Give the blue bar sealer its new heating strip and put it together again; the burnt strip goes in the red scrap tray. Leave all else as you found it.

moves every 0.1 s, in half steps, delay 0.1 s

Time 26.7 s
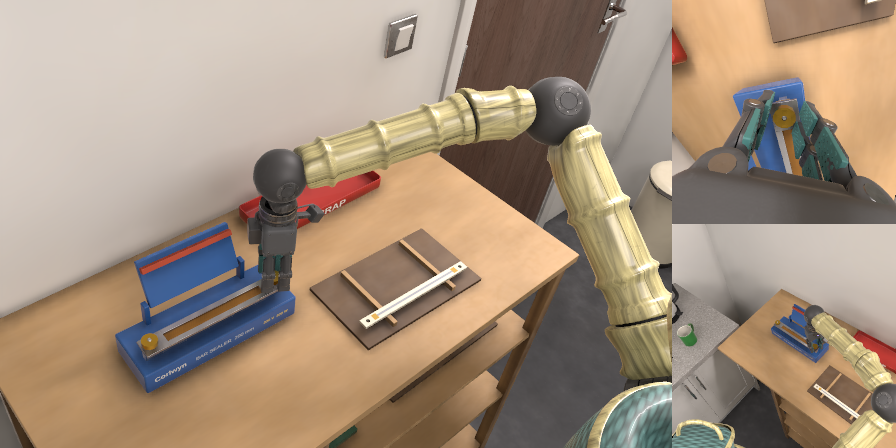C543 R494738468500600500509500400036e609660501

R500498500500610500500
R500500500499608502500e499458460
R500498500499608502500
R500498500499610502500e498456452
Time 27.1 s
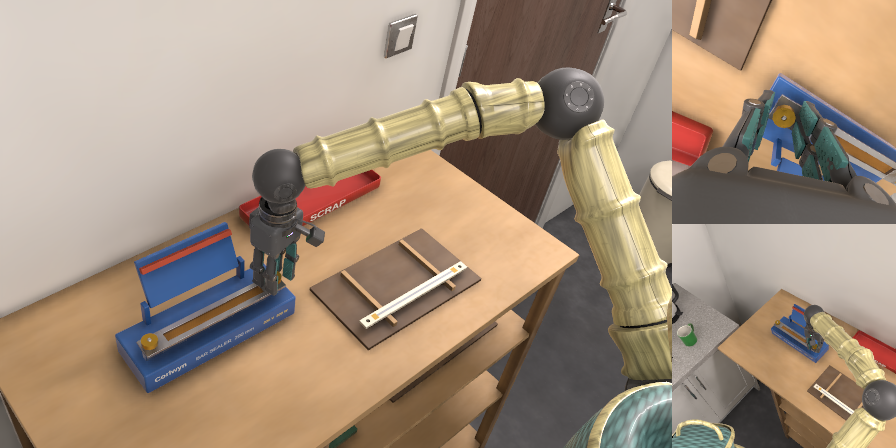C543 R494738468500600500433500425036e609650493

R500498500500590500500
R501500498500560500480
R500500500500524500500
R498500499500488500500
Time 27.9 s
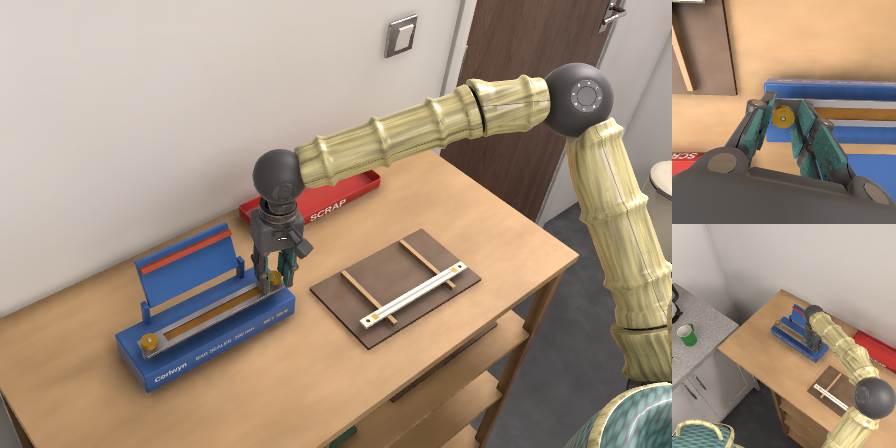C543 R495737468500600500413500451023e609646488

R498500499500390500500e499548549
R498500499500390500500e498546543
R498500499501390498500e499546539
R498500499503390500500
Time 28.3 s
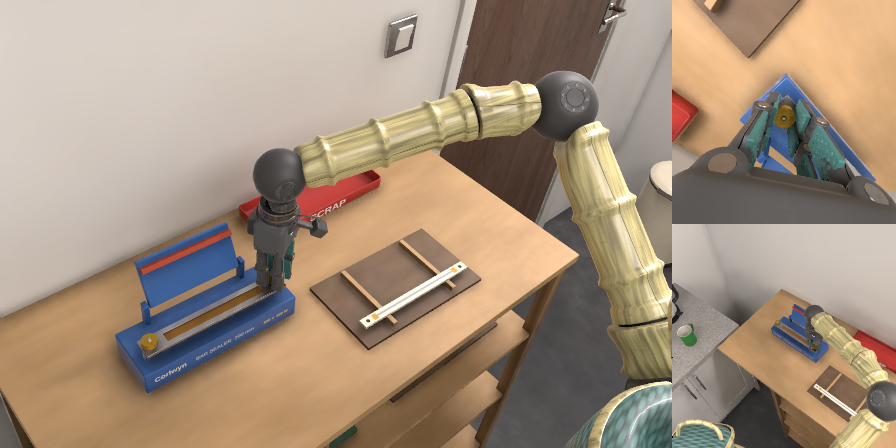C543 R495737468500600500476500403023e609656498

R498500499502390501500e498542530
R498500499500390500500e498544530
R498500499500390500500e497542528
R498500499502390501500e496540526
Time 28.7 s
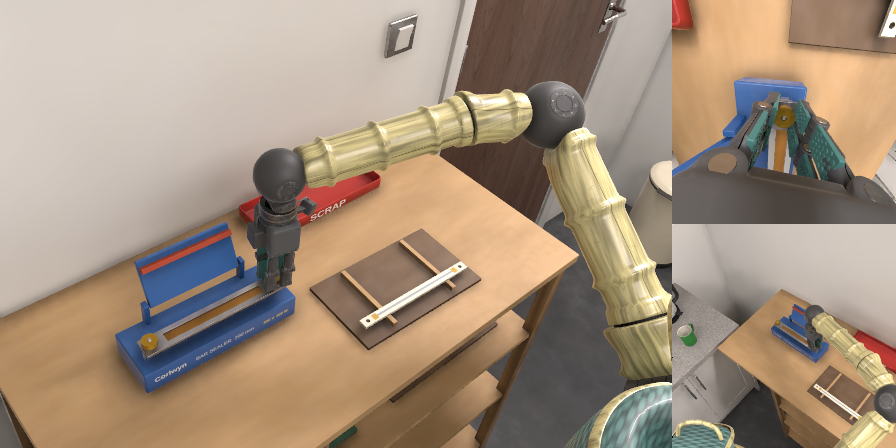C543 R494737468500600500555500416023e608665505

R498500499502390501500
R498500499502390501500e495538521
R498500499503392500500
R498500499502394501500e496534516
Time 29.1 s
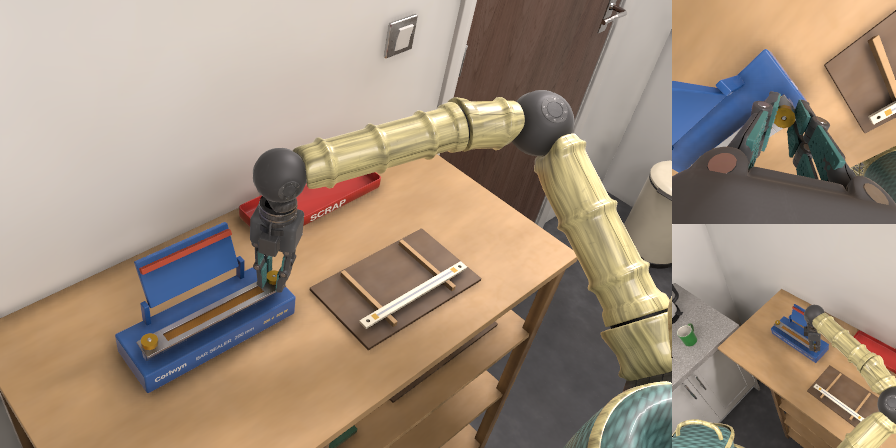C543 R494737468500600500599500483023e607674510

R498500499500396500500e496534516
R500500500500394500500e494534515
R500500500500394500500
R500500500503394500500e493532513
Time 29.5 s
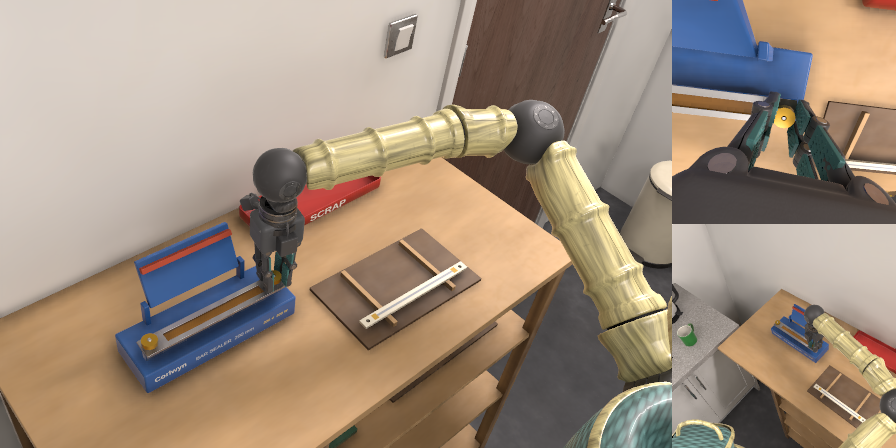C543 R494737468500600500582500558023e606681514

R498500499503394500500
R498500499501396498500e493528510
R498500499500404500500
R500500500500428500500e497518505
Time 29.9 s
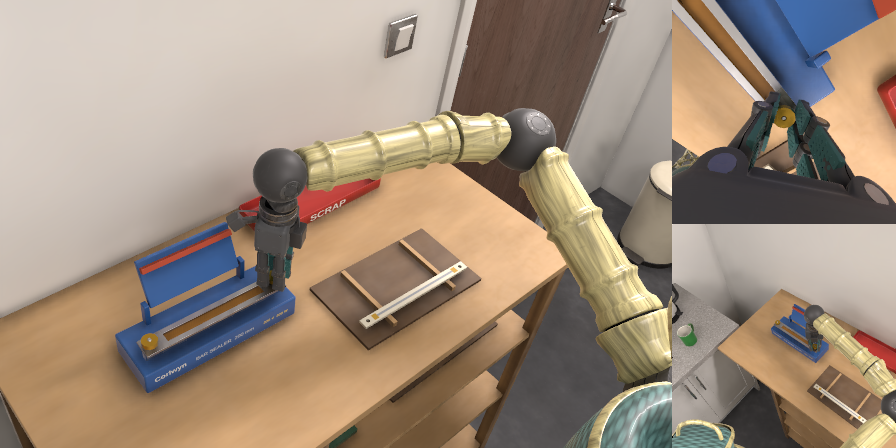C543 R494737468500600500517500599023e605687516

R500500500502456501500
R500500500500480500500
hold
hold
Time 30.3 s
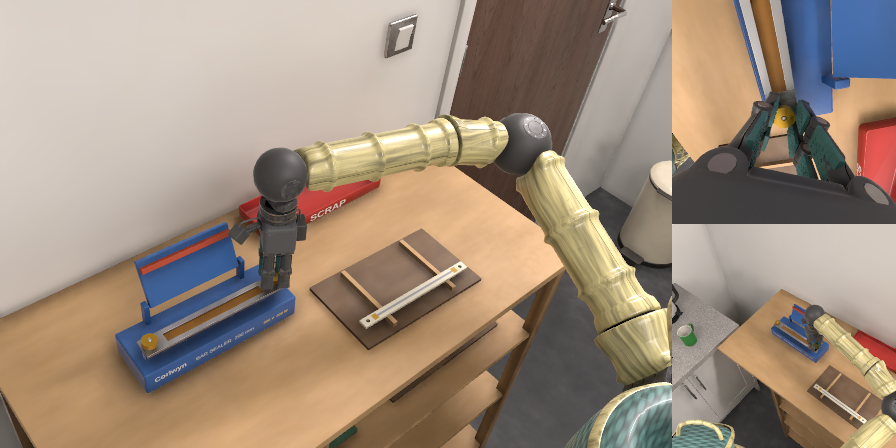C543 R494737468500600499480501598023e604689517

R498500499500516500513
R498500499500536500500e500492497
R500498500500564500500e501486496
R501498498500590500500
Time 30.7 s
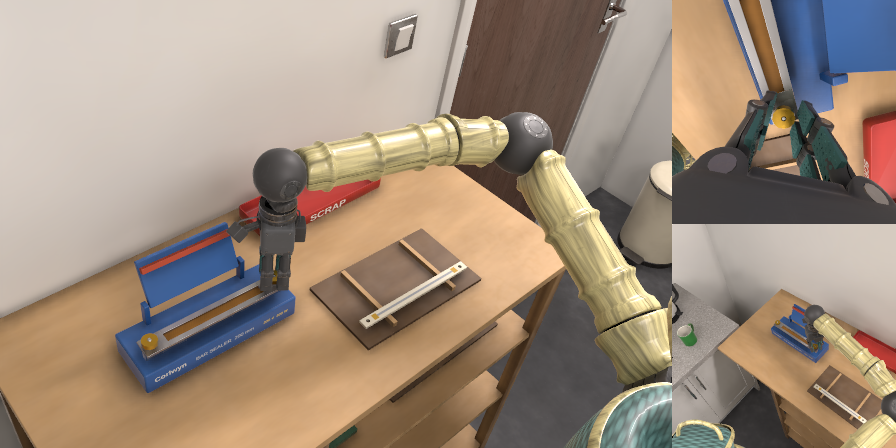C543 R494737468500600500492500600036e604689516

R501498498500602500500e504474491
R500500497500606500500
R498500499500606500500e505474489
R501498498499604502500
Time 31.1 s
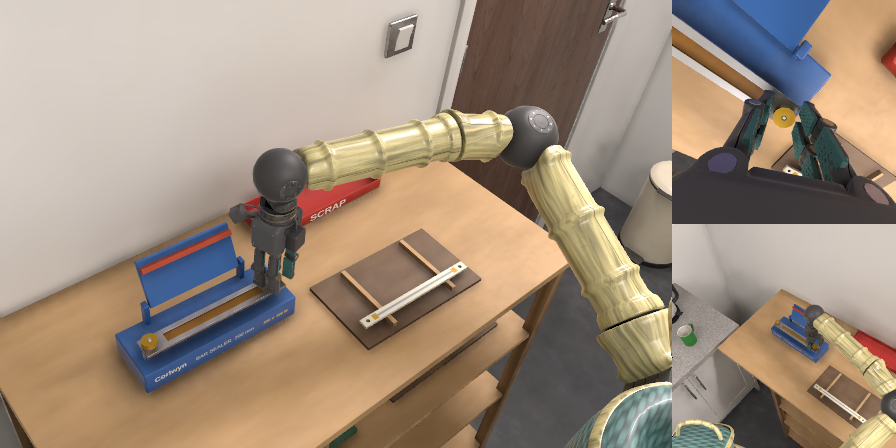C543 R494737468500600500560500580036e605683514

R500498500499604502500e507470487
R500498500500606500500
R500500500500606500500e503470485
R498500499499608502500
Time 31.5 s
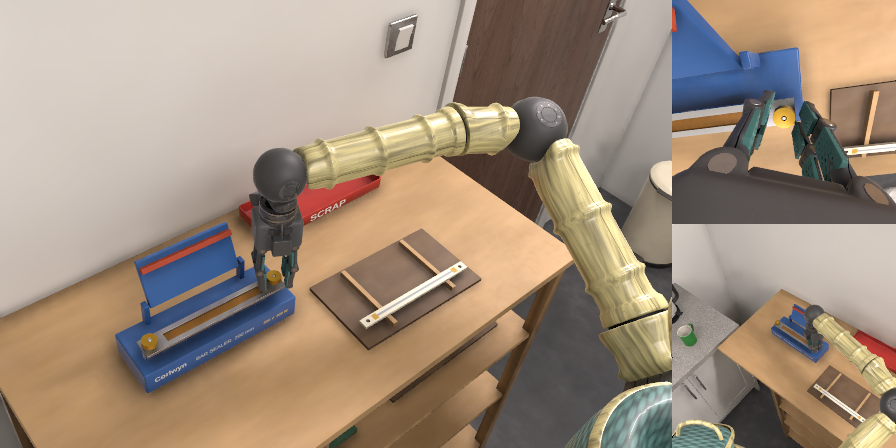C543 R494737468500600500599500515036e607676511

R501500498499608502500e506466482
R501498498500608500500
R500498497498610499500e504464478
R498498499499610502500
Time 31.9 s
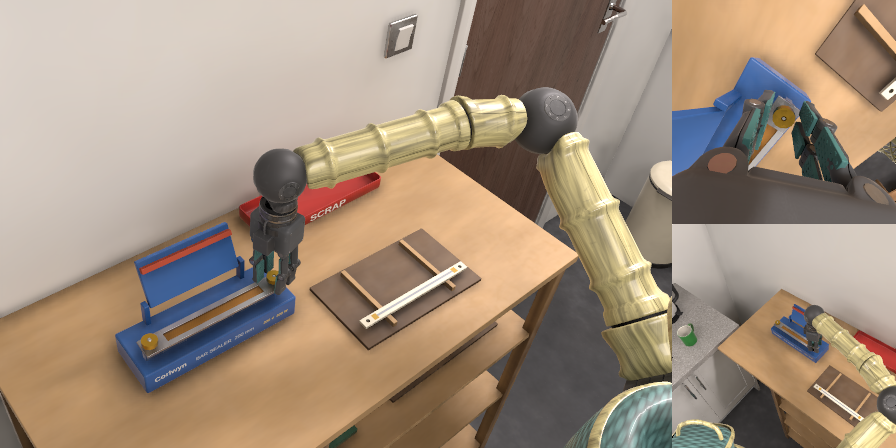C543 R495737468500600500579500439036e608669507

R500500500499610502500e504462474
R501498498500610500500
R500498500500610500500e501460468
R500498500500608500500
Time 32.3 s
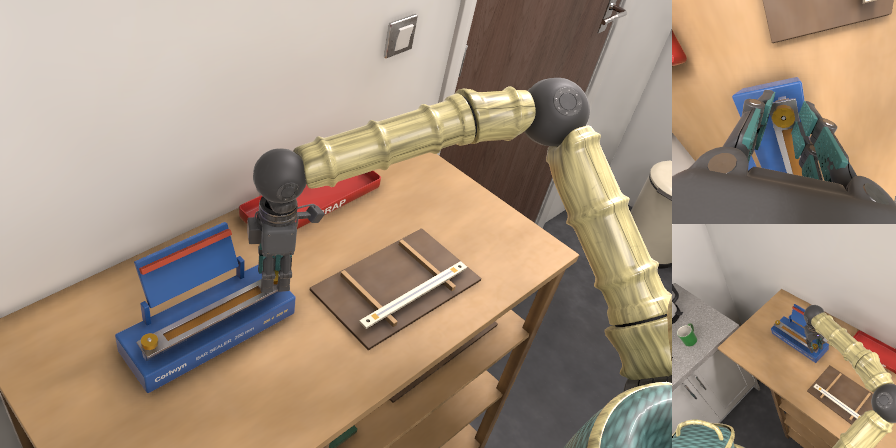C543 R494737468500600500508500400036e609660501

R500500500499610502500e501458464
R500498497499610502500
R500498497499610502500e498456454
R500498500500608500500
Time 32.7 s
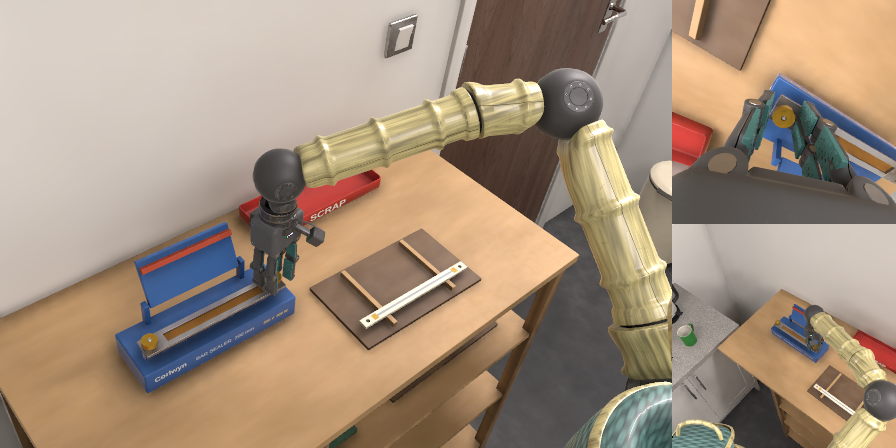C543 R494737468500600500433500426036e609651493

R500500500500592500500e496464458
R500498500500562500480
R500500500500524500500
R500500500500488500500
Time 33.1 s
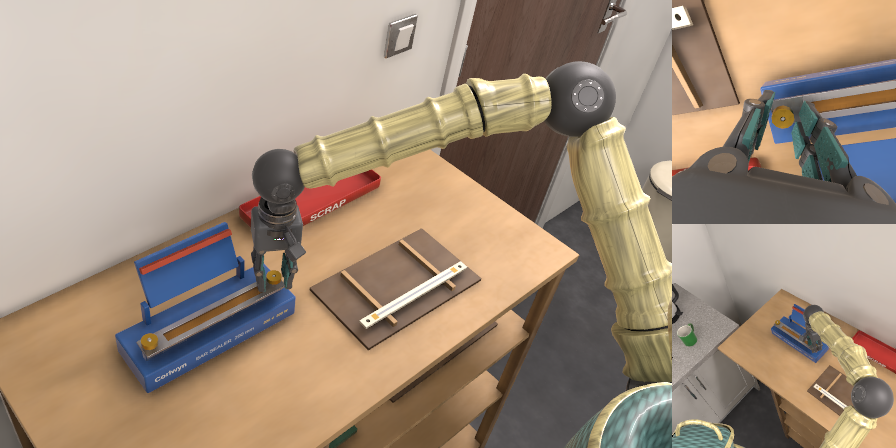C543 R494737468500600500402500482034e608643484

R498500499500448500500
R498500499500414500500e505538545
R500500500500394500500
R498500499500390500504e503550551
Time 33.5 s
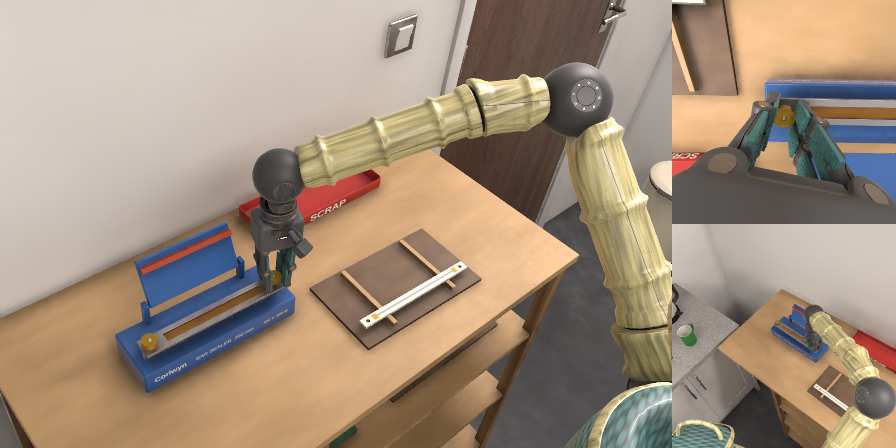C543 R495737468500600500412500452023e609647489

R498500499500388500500
R498500499500388500500e500550544
R498500499501388498500
R498500499501388498500e496546536
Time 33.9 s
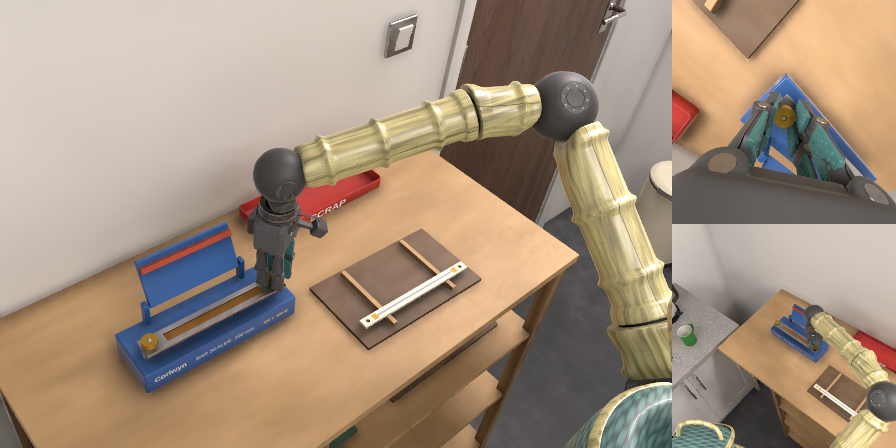C543 R495737468500600500475500403023e609657499

R498500499502388501500
R498500499500388500500e497544532
R498500499500390500500
R498500499500390500500e497542525
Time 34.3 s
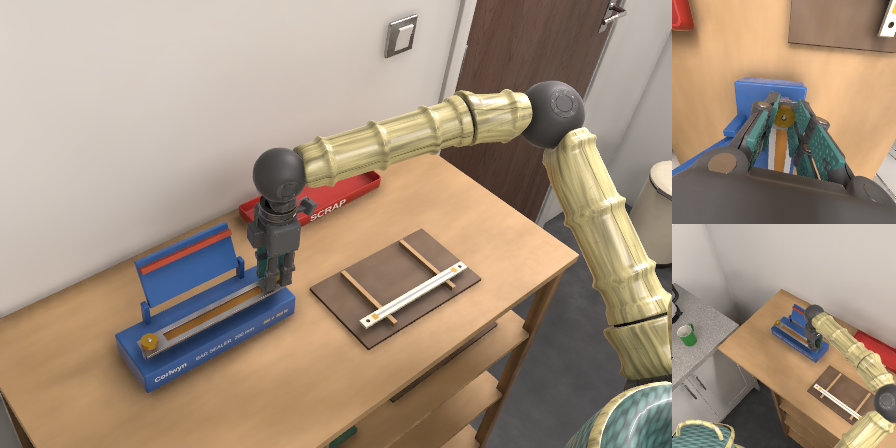C543 R494737468500600500554500416023e608666505

R498498499502388501500e497544525
R498498499502390501500
R498498499500392500500e496536519
R498498499500394500500
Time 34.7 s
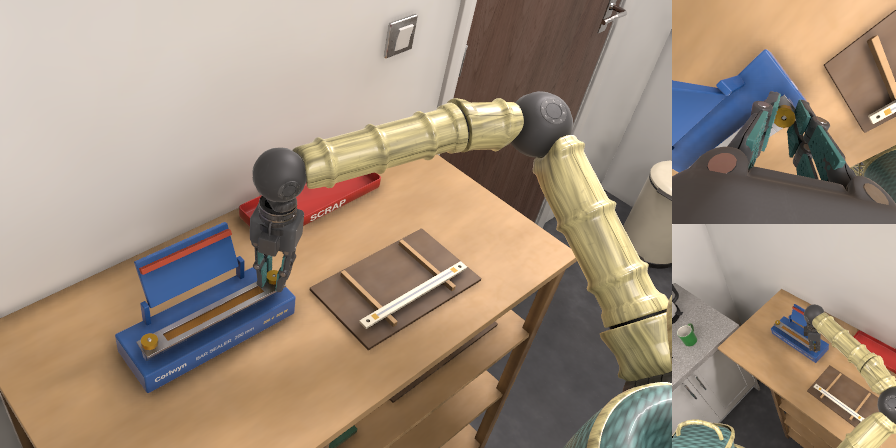C543 R494737468500600500598500482023e607674510

R498498499500394500500e496534516
R500498500502394501500
R500498500502394501500e494534515
R500498500503394500500
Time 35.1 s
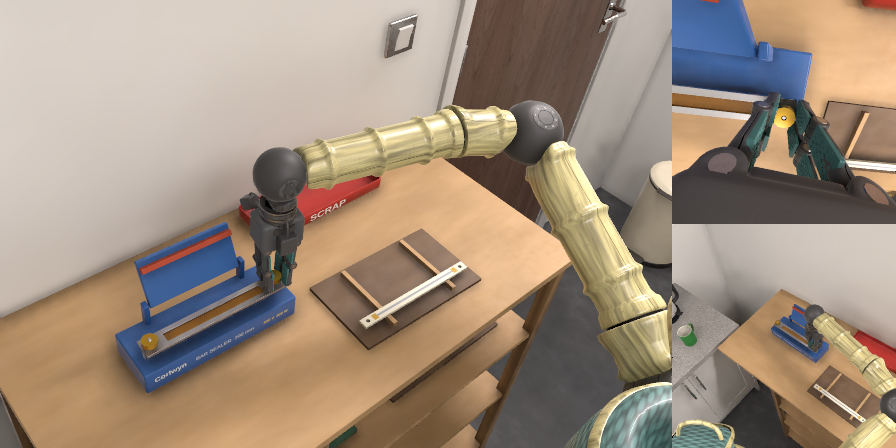C543 R494737468500600500582500557023e606681513

R498498499500394500500e492532511
R498498499501396498500
R498498499503404500500e494524508
R500498500502428501500
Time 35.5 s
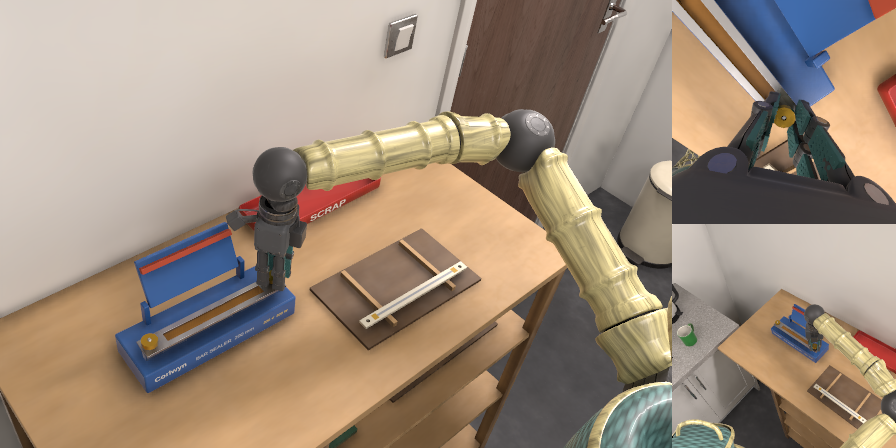C543 R494737468500600500518500598023e605687516

R501498498500456500500
R500496500500480500500
R498492499
hold
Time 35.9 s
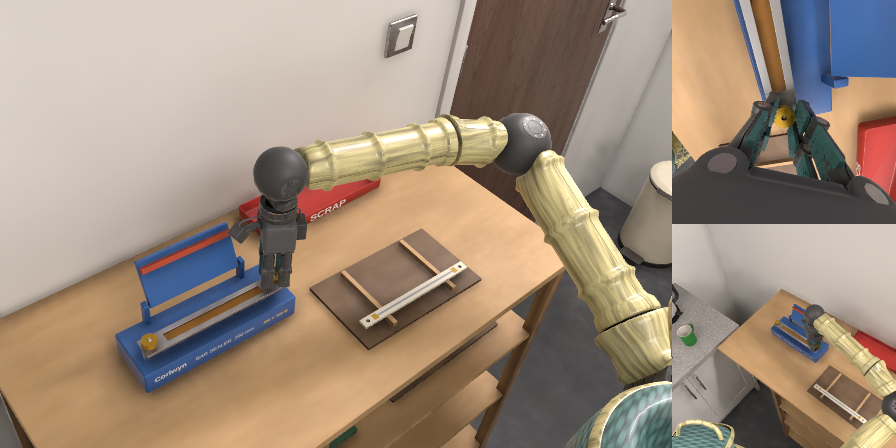C543 R494736468500600500480500598023e604689517

R501494498
hold
hold
hold
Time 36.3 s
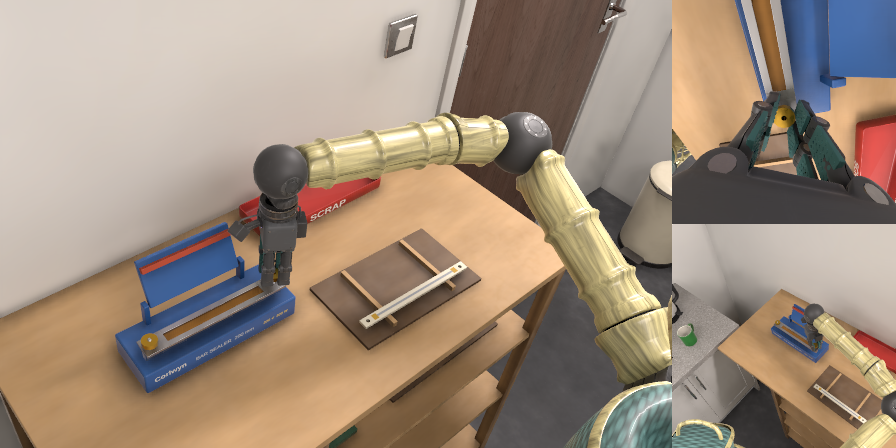C543 R494735468500600500480500598023e604689517

R498492499
R500484500
R500476500
R502474497500502500500e498494496
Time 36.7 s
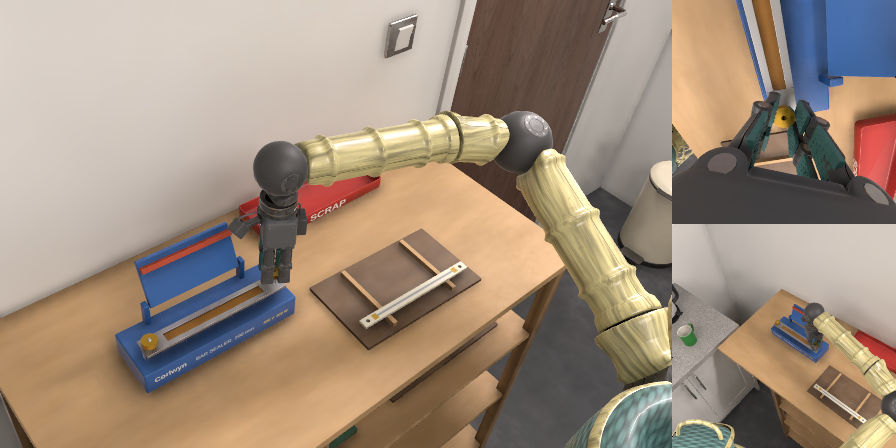C543 R494733468500600500480500598023e604688516

R510478480500518500500e501490496
R520490462500536500500e505482494
R530504445500558500500e509478494
R534522436498574499500e509478494
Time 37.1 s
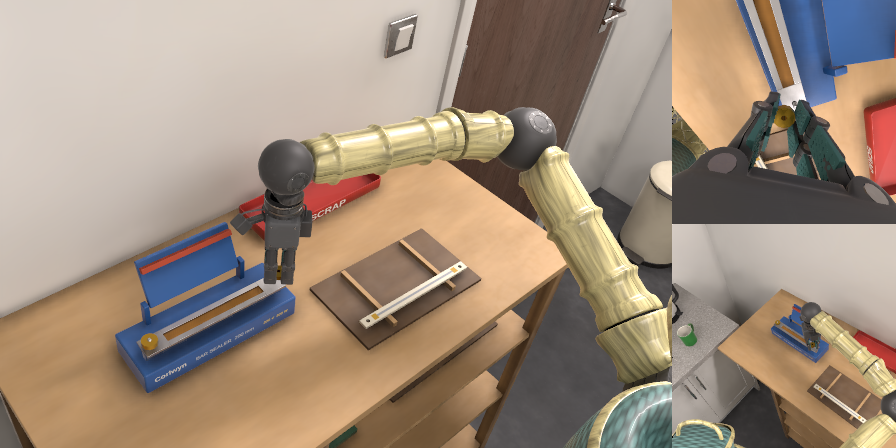C543 R497730463500600500499500600023e605685515

R530546445498582499500e508482496
R524568456498586499500e504492498
R519584467497588500500
R513586475499582502500e497504500
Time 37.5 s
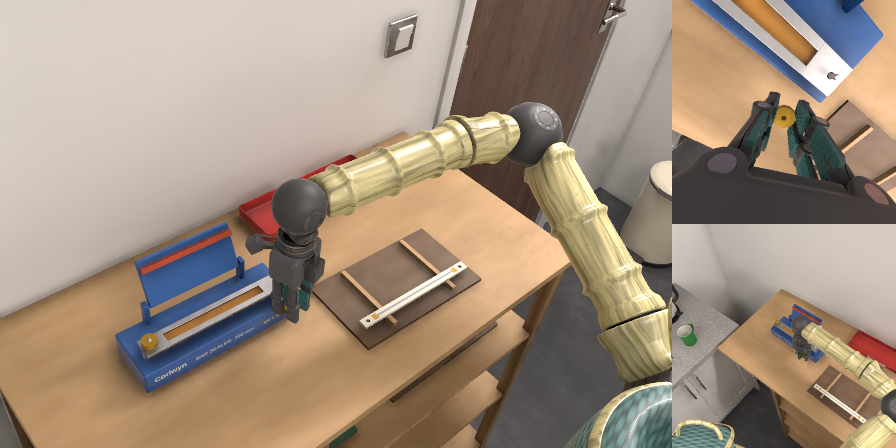C543 R504741452500600500557499582023e606682514

R510576480499568502500e494508501
R508560486500550500500e493508500
R503538492500530500500
R502520497500514500500
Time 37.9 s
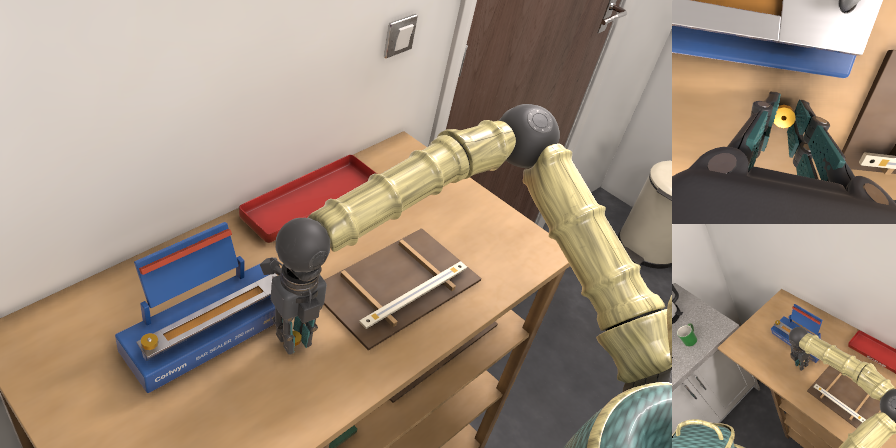C543 R506757448500600500588500548023e605683514

R500506500
R500502500
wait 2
R500502500500500500519
hold
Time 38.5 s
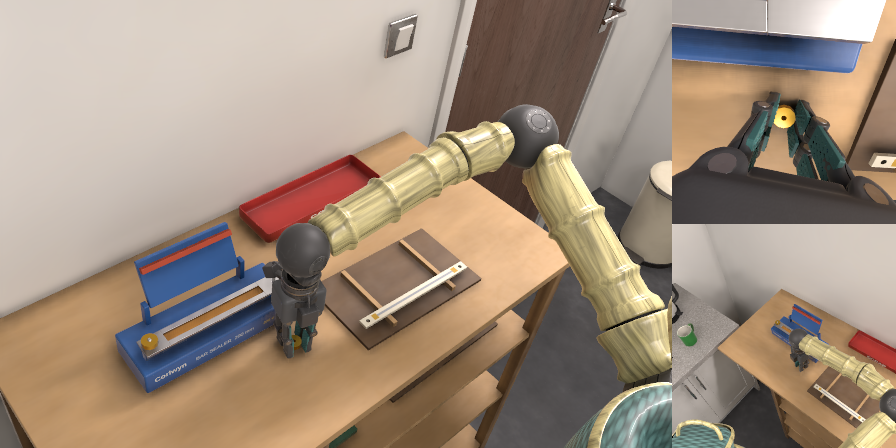C543 R506758448500600500589500545023e605683514

hold
hold
hold
hold
R498486499500502500500
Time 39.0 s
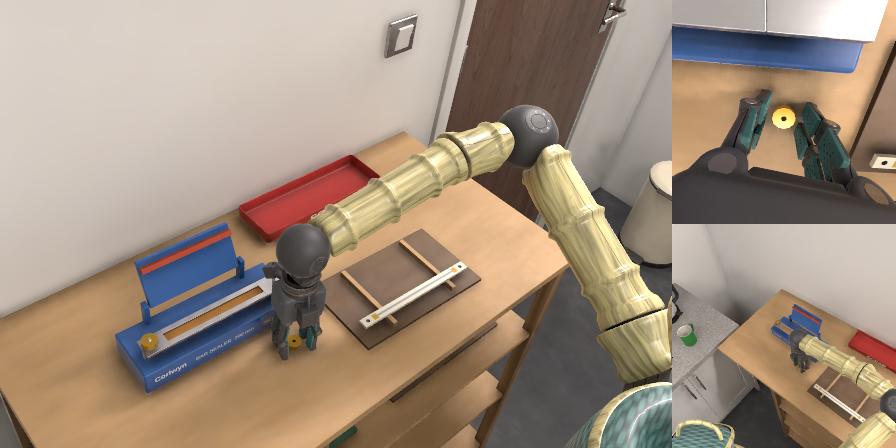C543 R506758448500600500589500545042e605683514

R498470499500506500500
R495452497500522500500
R489440495500540500500e500468483
R479432492500562500500e496458475
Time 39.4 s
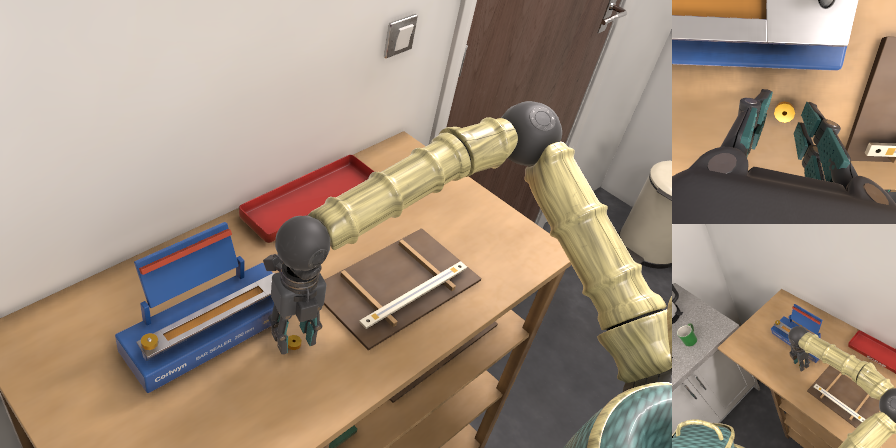C543 R505753448500600500592500538042e606679513

R471426492499582502504e492444463
R469426488500592500500e490438456
R465430487500596500500e485438450
R451448482499596502500e472444443
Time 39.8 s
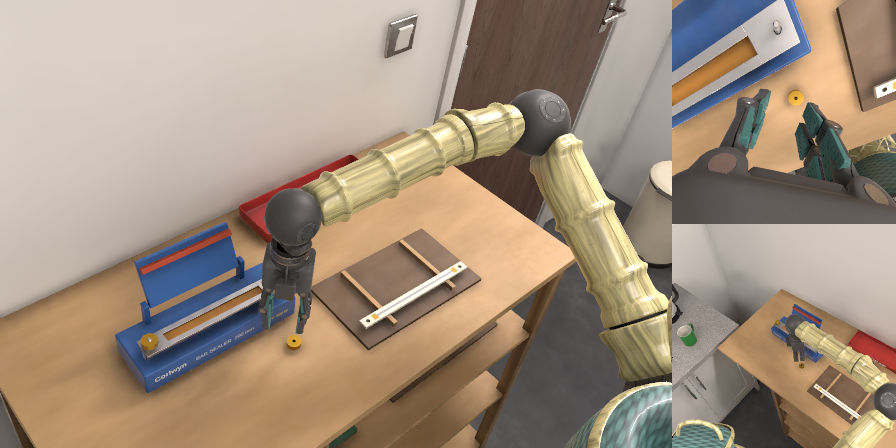C543 R500737446500600500599500483046e604669505

R438464480499598502500e461452435
R427480475500600500500e447462430
R420492474500600500500e440470425
R418498473499600502500e437474423
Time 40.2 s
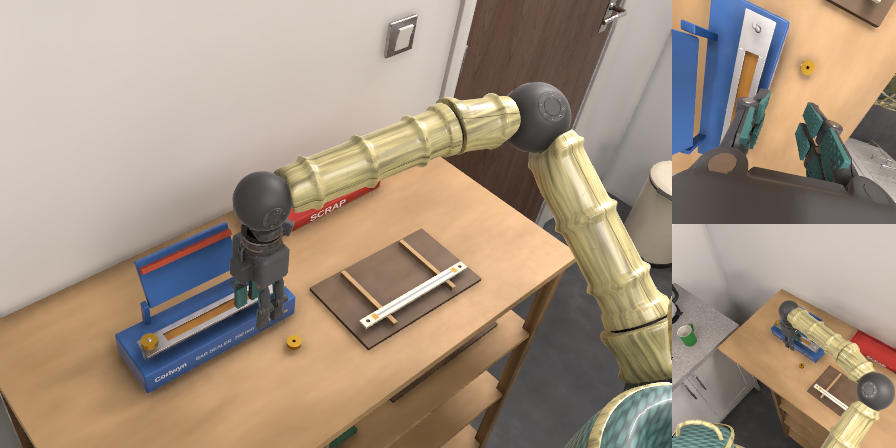C543 R487729442500600500562500421046e596658492

R417498472499600502500e437480420
R418498473500598503500e436486417
R415500474502598501500e437492416
R415498474500600503500e435498412
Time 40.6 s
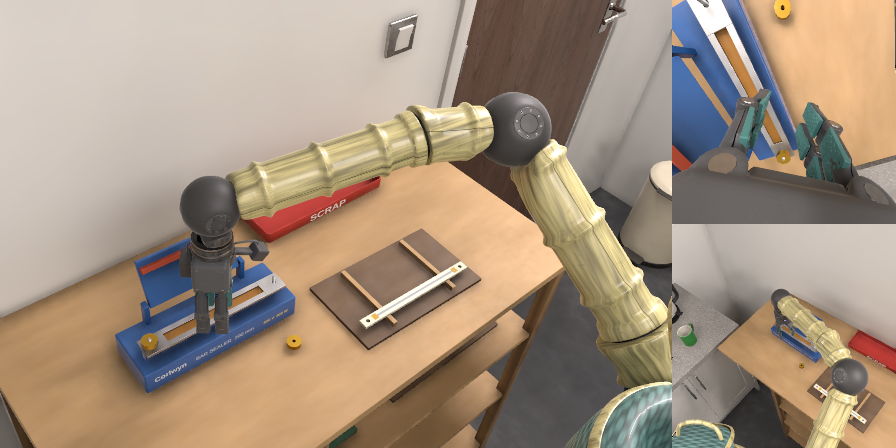C543 R470728436501600500492500400046e583654474

R418498473500598503500e439504414
R426502476499590502500e443512422
R438506480499574502500e449516437
R458512487500550503500e466514458
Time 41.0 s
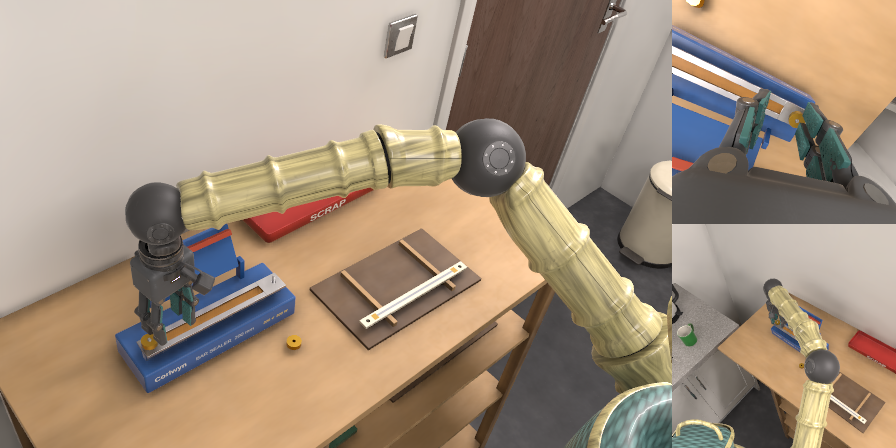C543 R452728430501600500429500430046e569655456

R476514492502530501500e481512479
R491510499e492508494
Re500502500
R503504500
